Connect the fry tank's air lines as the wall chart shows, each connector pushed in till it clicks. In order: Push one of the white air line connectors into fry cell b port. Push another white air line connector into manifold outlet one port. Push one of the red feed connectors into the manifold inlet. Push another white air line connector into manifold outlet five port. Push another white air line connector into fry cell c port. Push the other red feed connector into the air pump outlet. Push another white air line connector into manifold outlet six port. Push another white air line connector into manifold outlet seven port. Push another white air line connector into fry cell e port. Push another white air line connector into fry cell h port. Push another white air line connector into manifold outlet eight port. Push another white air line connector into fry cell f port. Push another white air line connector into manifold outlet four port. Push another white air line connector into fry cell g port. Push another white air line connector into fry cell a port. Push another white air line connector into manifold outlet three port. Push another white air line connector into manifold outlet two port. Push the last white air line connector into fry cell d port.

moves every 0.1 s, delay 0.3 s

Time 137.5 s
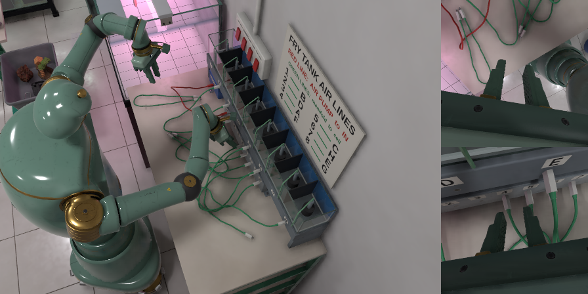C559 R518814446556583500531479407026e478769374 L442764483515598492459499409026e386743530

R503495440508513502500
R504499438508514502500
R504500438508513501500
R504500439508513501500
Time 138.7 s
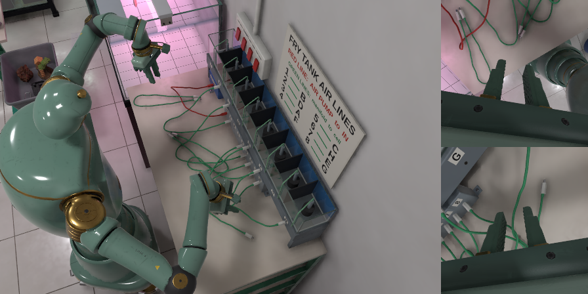C559 R519806371555584502479516403026e474765300 L442763483515598492459499409026e386743530

R509534496500501500500
R505520500
R501507501
R500501500
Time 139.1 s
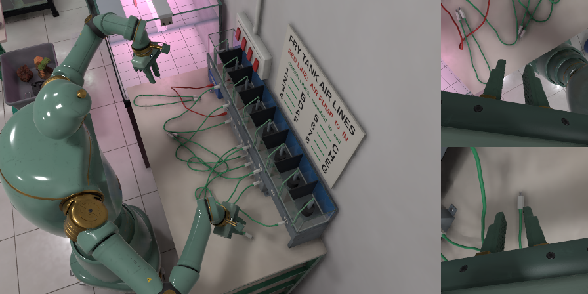C559 R524820360556583501471521406026e467770293 L442764483515598492459499409026e386743530

hold
hold
hold
hold
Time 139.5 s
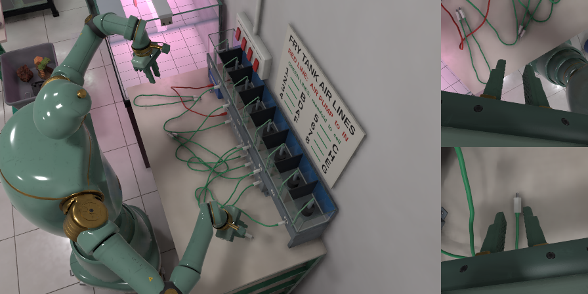C559 R526828359556583501471521407026e467772294 L442764483515598492459499409026e386743530

R500499501
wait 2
R501501499
R509509499
R516518499
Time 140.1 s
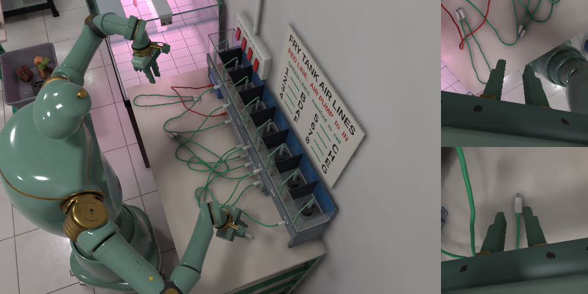C559 R526827360556583501471521407026e467772294 L442764483515599492459499409026e386743530

R513522500
R505522500
R500513500
hold
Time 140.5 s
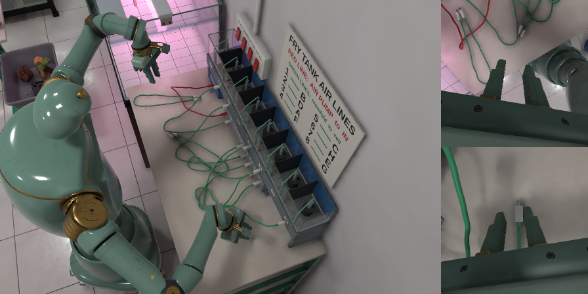C559 R531833359556583501471521407026e468774296 L442764483515599492459499409026e386743530

hold
hold
R499502499501500500474
hold
R499502500500500501500
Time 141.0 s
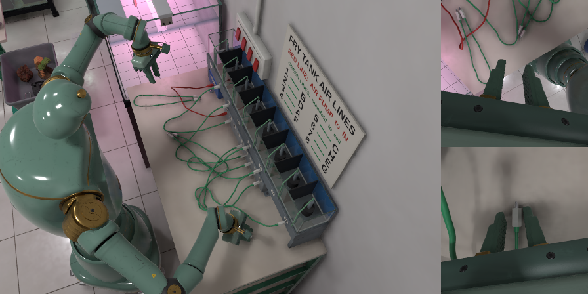C559 R532837359556583501471521407026e468776297 L442764483515598492459499409026e386743530

hold
hold
hold
R499488499
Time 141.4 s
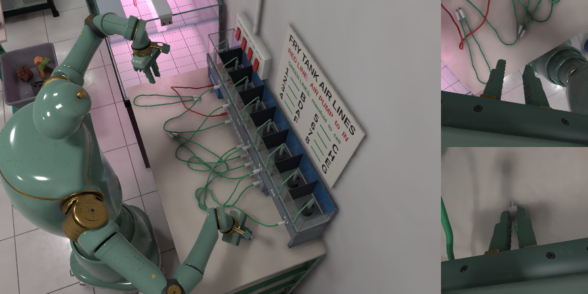C559 R532837359556583501471521407011e467776297 L442764483515599492459499409026e386743530

R499474498e501486494
R498465498
R497461497
R497460497
R498460498499499500500
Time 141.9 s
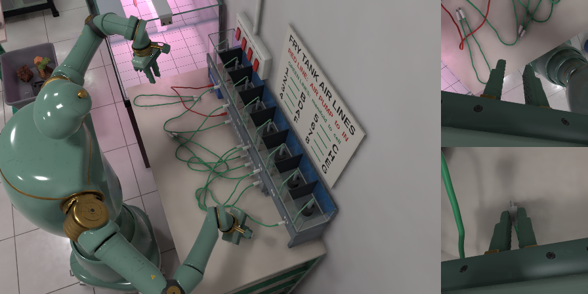C559 R532832359556583502471521407011e468773295 L442764483515599492459499409026e386743530

R499460506498493501500
R500463516496486502500
R502476529493477502500
R505489539491471502500
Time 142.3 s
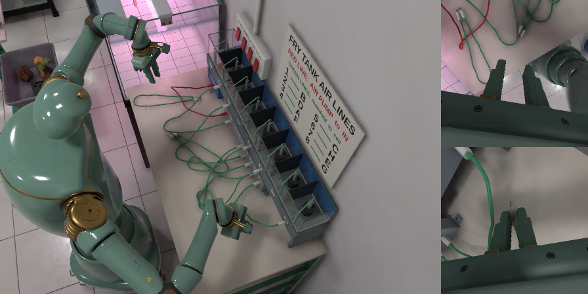C559 R530815358556583502472521406011e467767293 L442764483515599492459499409026e386743530

R508496542490470502500
R510500541491472501500
R514506531494480499500
R519511520497489499500
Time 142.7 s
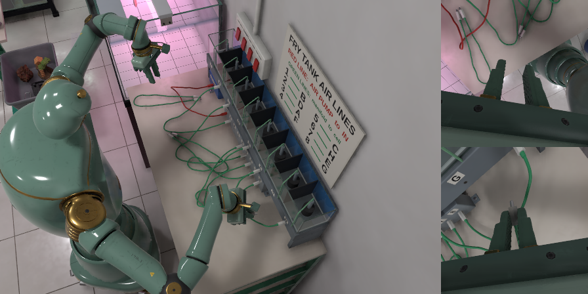C559 R531804370551586510503510401011e473764299 L442764483515599492459499409026e386743530

R520513513
R518513508
R510508503
hold
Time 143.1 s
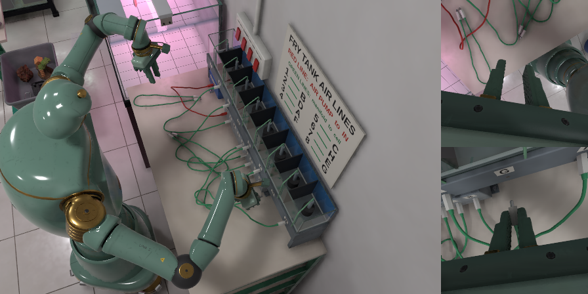C559 R538807384545588516533500406011e479767312 L442764483515599492459499409026e386743530

hold
hold
hold
hold
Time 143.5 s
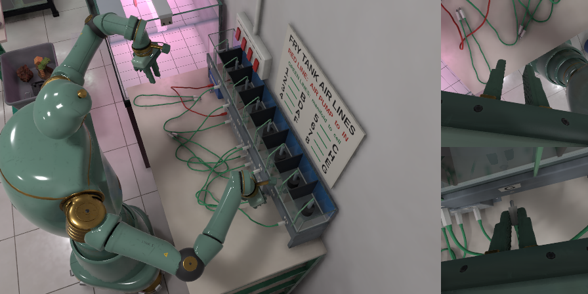C559 R543810386545588516534500406011e480769316 L442764483515599492459499409026e386743530

R503500499500499500500
R505501498
R505501499
R505500500
R506499501
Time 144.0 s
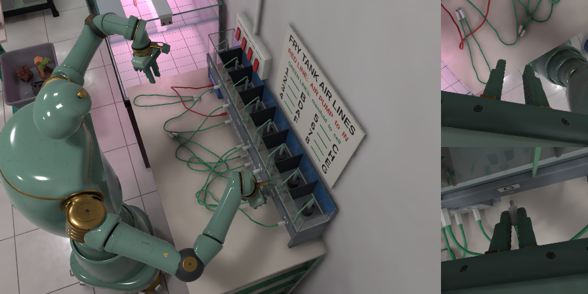C559 R544810386545588517534500406011e480769316 L442764483515599492459499409026e386743530

R506499502
R506500502
R507500502500500499500
R510501502500500499500
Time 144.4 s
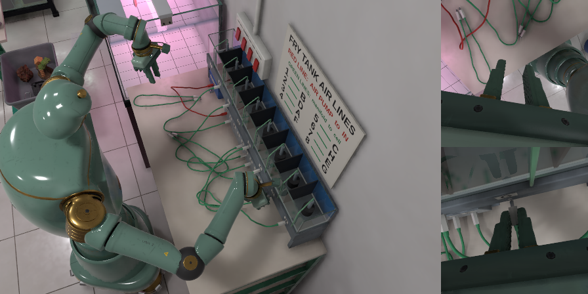C559 R546811386545588517535500406011e481769317 L442764483515599492459499409026e386743530

R511501503
R510501502
hold
R504501500e500497498
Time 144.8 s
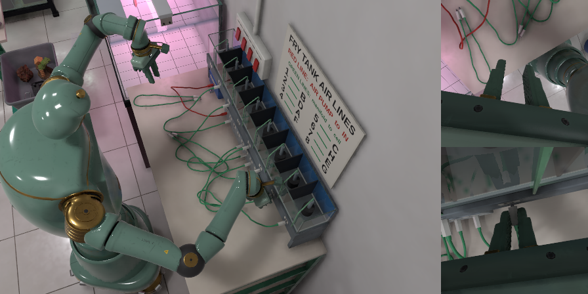C559 R548810387545588517535500406011e481769319 L442763483516598492459499409026e386743530

R500501498
R499501498
hold
hold
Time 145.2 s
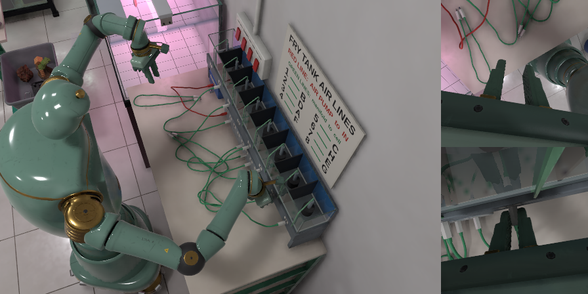C559 R549810387544588517535500406011e482768320 L442763483516598492459499409026e386743530

hold
R499500499
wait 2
R499501498500500500515 L503494501499492498500
R498499498 L508487502499482496500
R493490497 L511482503499474494500
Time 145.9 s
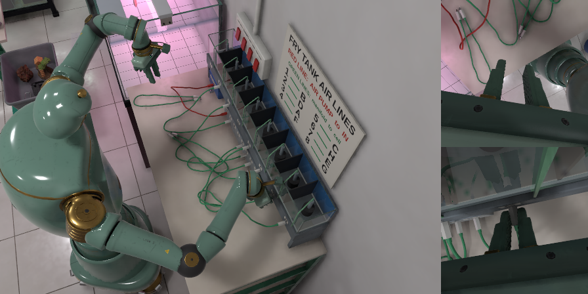C559 R549810387546587517535500406011e481768319 L442764483515599492459499409026e386743530

R488480497499501500500 L513479504499469493500
R482477504496508499500 L514477504500467492500
R477478513493516498496 L514478504501469492500
R474483522490522498500 L511483504500475494500
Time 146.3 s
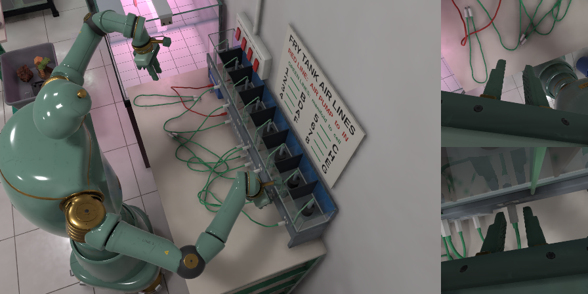C559 R548810386546587517535500406026e481767317 L445760484521598495477500403026e386739529

R472488528487527498497 L507488503500483496500e506490495
R471490530485529499500 L503494502501491498500e503495498
R471489530485529500500 Le502499499
R471489529485528501500
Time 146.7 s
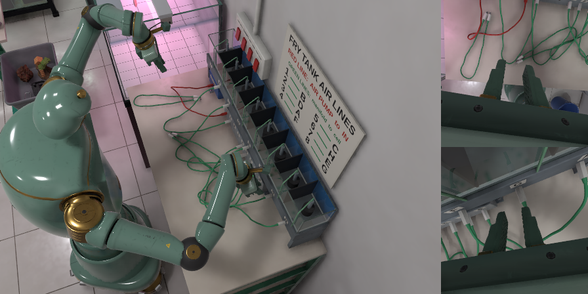C559 R538800391550587499514491401022e484761325 L452750486531595509529500404026e388729527

R472491527486525503496e483463576
R478491522489520502500e478468562
R485492514494514501500e482482543
R492496506498507501500e491494520
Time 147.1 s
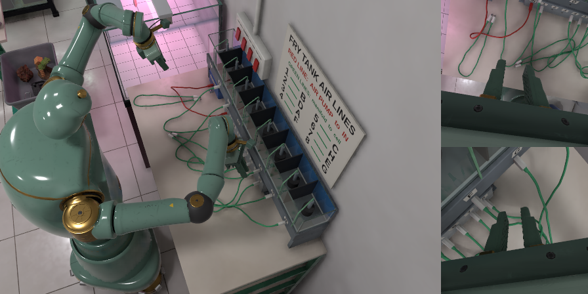C559 R527797402543583465476473407019e486749356 L453749486532594513536500407026e389728526

Re498498505
L500499499
hold
L499499500
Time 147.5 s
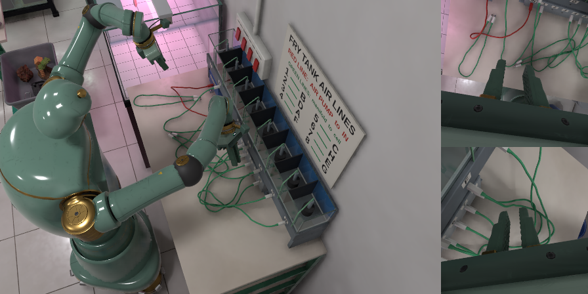C559 R519793411528577443453460421015e478740376 L453749486532594512536500407026e389728526

hold
hold
L499499500
hold
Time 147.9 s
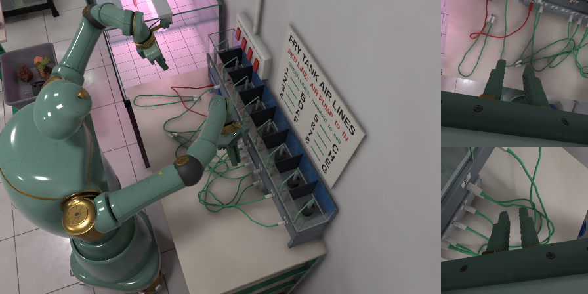C559 R520793411528578444453460421015e479740375 L453749486532594512536500407026e389728526

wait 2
B500502504
B501509514
L498500501 B503519527
R498499504499500500500 B504528541
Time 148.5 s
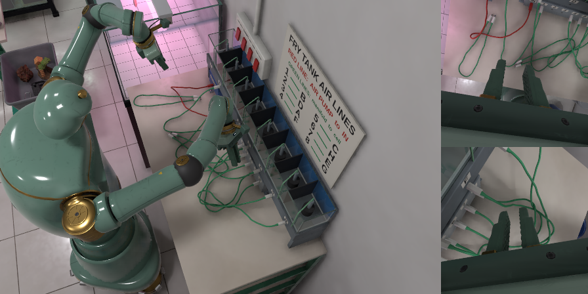C559 R520793411528578444453460421015e479740375 L452748486532594513536500407026e389728526

B504536553
B504542562
B504546567
B504548570
